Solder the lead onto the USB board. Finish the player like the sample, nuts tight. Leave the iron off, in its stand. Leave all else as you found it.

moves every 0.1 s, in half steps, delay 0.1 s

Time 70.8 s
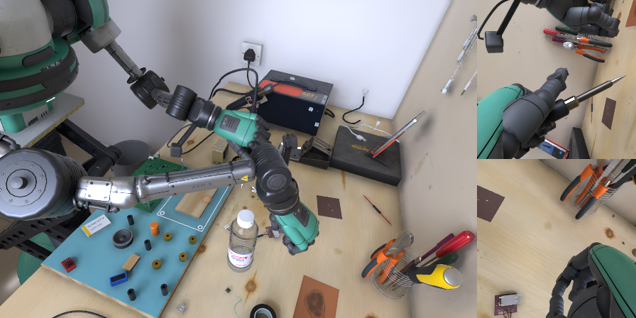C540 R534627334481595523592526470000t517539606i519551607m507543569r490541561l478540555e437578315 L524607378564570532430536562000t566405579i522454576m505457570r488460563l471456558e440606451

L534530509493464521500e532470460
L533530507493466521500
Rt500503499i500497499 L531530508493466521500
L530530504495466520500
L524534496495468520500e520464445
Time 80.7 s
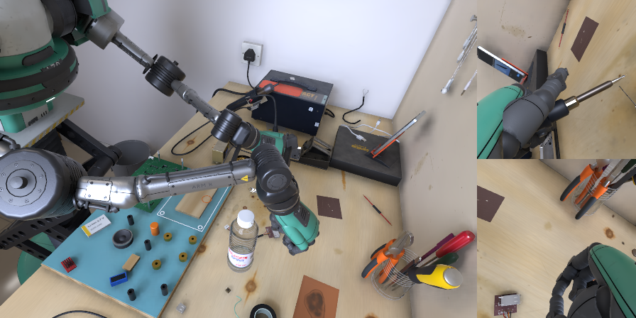C540 R534627334481595523592526470000t517540606i519551607m507544568r490541561l478540555e437578315 L537632397527584546404518523000t566405579i522454576m505457570r488460563l471456558e451595450

L491484467
L485486440
L480494420
L476496407
L475500409e502470427
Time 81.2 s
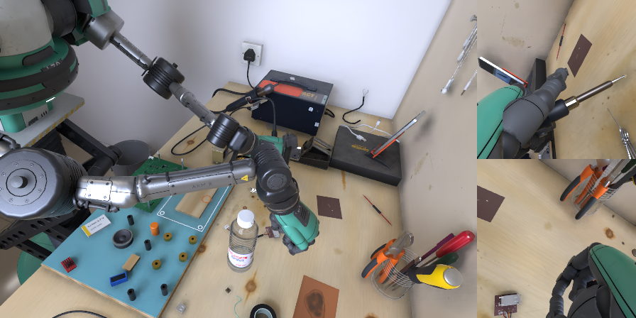C540 R534627334481595523592526470000t517540606i519551607m507544568r490541561l478540555e437578315 L534630384527584546404518523000t566405579i522454576m505457570r488460563l471456558e451593437

L480506429e507466444
L489512453e506472461
L494512479e503486481
hold
hold
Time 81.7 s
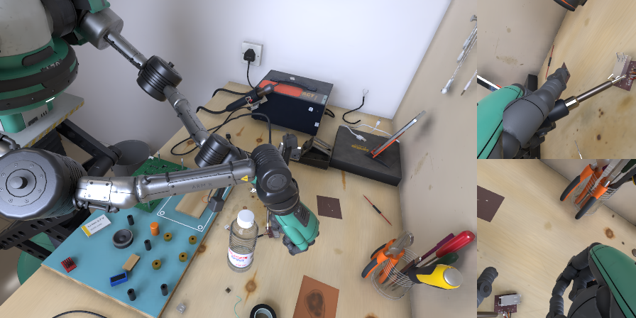C540 R534627334481595523592526470000t517540606i519551607m507544568r490541561l478540555e437578315 L531632370527584547404518523000t566405579i522454576m505457570r488460563l471456558e452587428

hold
hold
hold
L504502505
L507506510
L505506509
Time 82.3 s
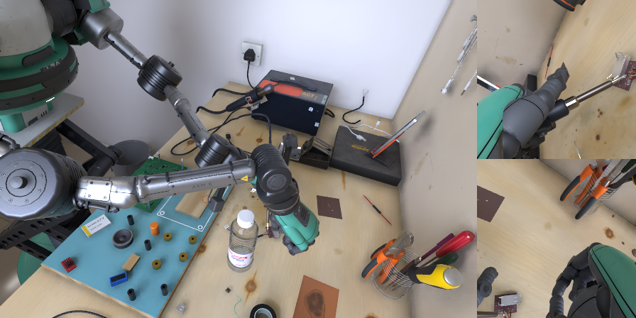C540 R534627334481595523592526470000t517540606i519551607m507544568r490541561l478540555e437578315 L531632371527584546404518523000t566405579i522454576m505457570r488460563l471456558e453587429

Le505494503
hold
hold
hold
L500500500
L500502500
